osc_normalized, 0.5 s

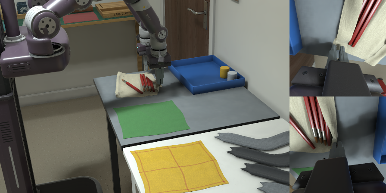R 520 -64 49, 0 4 -100, 100 0 0, 2. L 525 139 35, 0 -2 -100, -100 0 0, 10. Base. Camera 70 -1647 766, 21 88 -43, 97 -25 -5

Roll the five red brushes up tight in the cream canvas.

[-0.011, -0.010, 0.059, 0.000, 0.000, 0.000, 0.99, -0.012, -0.136, 0.153, -0.025, -0.011, 0.001, 0.45, 0.000, 0.000, 0.000]
